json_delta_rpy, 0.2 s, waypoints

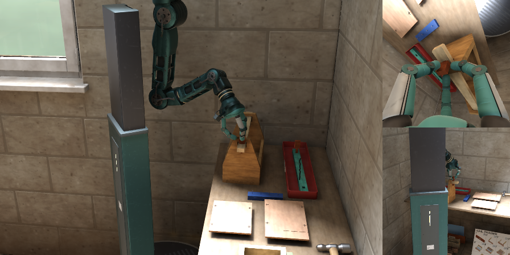R 263 -238 217, 25 -13 -96, 6 99 -11, 27, tips 0 -23 152, 17 10 151, -20 11 152. Base. Camera -508 -1660 921, 34 86 -38, 93 -38 -1

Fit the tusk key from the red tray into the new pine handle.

{"arm": {"position": {"x": -0.2, "y": 0.1, "z": -0.2}, "grip": 0.20, "thumb": {"thumb_x": 0.0, "thumb_y": -0.3, "thumb_z": 0.2}, "index": {"index_x": 2.2, "index_y": 1.8, "index_z": 1.0}, "middle": {"middle_x": -0.8, "middle_y": 0.0, "middle_z": 0.0}}, "base": {"forward": 0.1, "left": 0.0, "turn_left": 0.0}}
